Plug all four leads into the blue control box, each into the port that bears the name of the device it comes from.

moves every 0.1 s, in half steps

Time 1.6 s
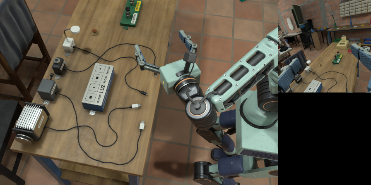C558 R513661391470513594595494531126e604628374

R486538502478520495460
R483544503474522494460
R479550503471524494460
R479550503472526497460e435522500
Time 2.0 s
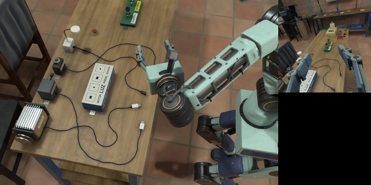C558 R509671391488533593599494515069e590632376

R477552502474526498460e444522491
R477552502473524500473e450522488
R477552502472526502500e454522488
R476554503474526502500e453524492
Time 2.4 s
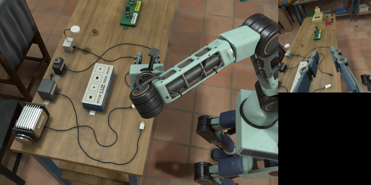C558 R504682391506552586600495496035e578637374

R474556502475526505500e454526492
R473558504475528505500e453530499
R475558505477528506500
R473562504477528506500
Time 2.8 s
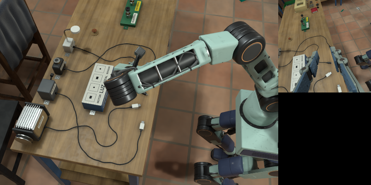C558 R499693392519565574598496479035e567643373

R473564504478530509500
R473566504479530510500
R475566505482530509500
R475568505484532510500
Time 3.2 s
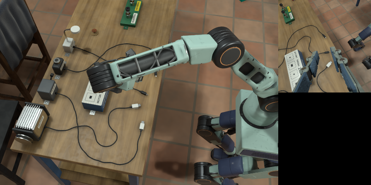C558 R493709393531577555589497454035e557652377

R473570504486534511500
R475572505488534510500
R477572506490534511500
R478572504493536510500
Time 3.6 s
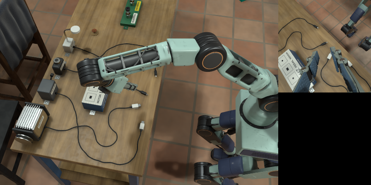C558 R488723394537583541576498435035e548661380

R480572503494536508500
R482574504495536504500
R487572504497538505500
R489572503500538504500
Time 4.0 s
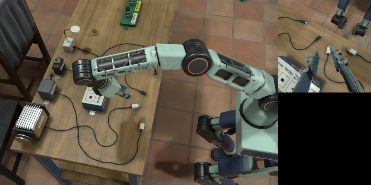C558 R484738395543586527555499417035e541672384

R494568504501536503500
R497566505500536500500
R500560504500534500500
R503550504500528500500
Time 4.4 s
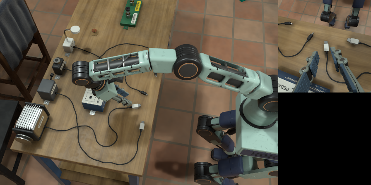C558 R483752395549586515531500405035e536682387

R505540503500524500500
R505528503500518500500
R504518502500512500500
R502508501
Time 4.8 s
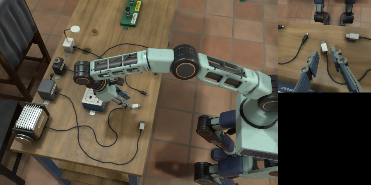C558 R484759396551586508517500401035e535685390

hold
hold
hold
R508512502503500495500
R517526502503500490500
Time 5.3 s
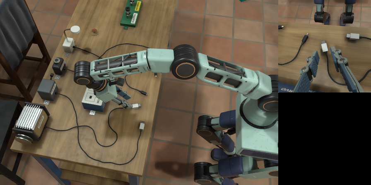C558 R485760396552585509517500401035e535686390

R521534504502502487500
R521534504502502487500
R514532503502500492500
R509524500501500494466
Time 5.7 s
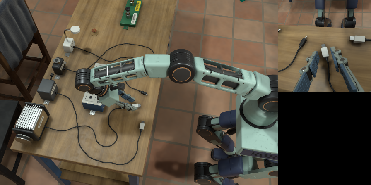C558 R489768397559580510516500401035e533691389

R506514501
R502510501
hold
hold
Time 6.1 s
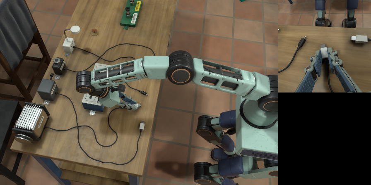C558 R490770397560579510516500401017e533692389

hold
hold
R498478499499500506500
R496454500498500513500e521442515
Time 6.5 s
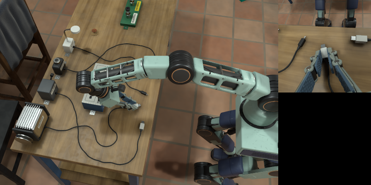C558 R489769397559580509516500401017e533690390

R490440502497502523500
R486446502496504529500
R483448503496506534500
R479450503495508536500
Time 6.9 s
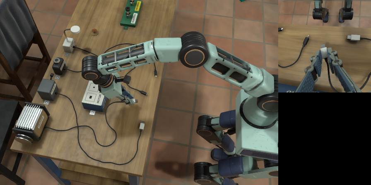C558 R487756397541591506513501401017e543671394

R473452504494510538500
R470454502496510538500
R465460502496510538500
R463464501497510537500
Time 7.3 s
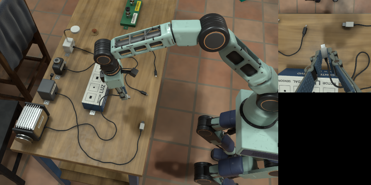C558 R481748398518598502507501400017e555656397

R461468505499510538500
R461472502501508538500
R458476503501510538500
R458478503501510538500
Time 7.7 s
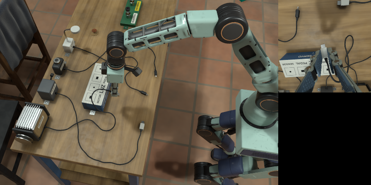C558 R473741398490599501499501400017e565647396

R457484505501510538500
R458490503503508538500
R458496503505508539500
R459502501505510539500
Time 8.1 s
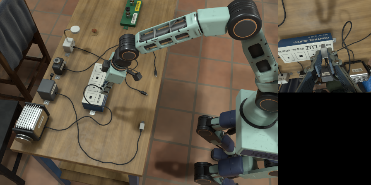C558 R462739399459591504491501400017e572642394

R461506502505510539500
R461512502505510539500
R468516502506508537500
R473522500506508532500
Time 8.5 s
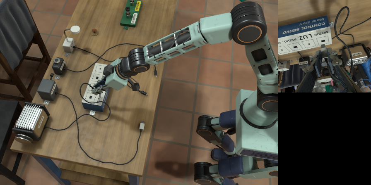C558 R455741400436576511483500401017e573640387

R478524500506506528500
R480522499506504523500
R484520501504502518500e469526419
R487516503503502513500e475526440
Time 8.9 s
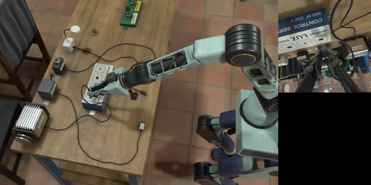C558 R450746400424563516480500402017e567644369

R493512501503502508500e485516468
Re493506487
hold
hold
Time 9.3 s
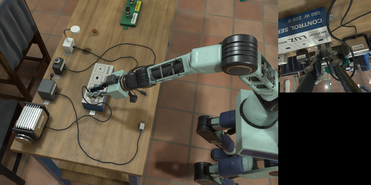C558 R449747400422560517479501402017e565646365

hold
hold
hold
R501504503
R502508505498500499500
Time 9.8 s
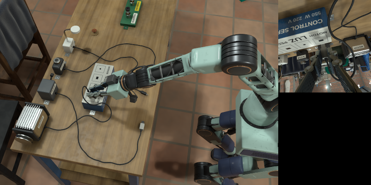C558 R450748401422561517479501402017e564646365

R502510505
R501510503499500502500
R502512501
R502512501
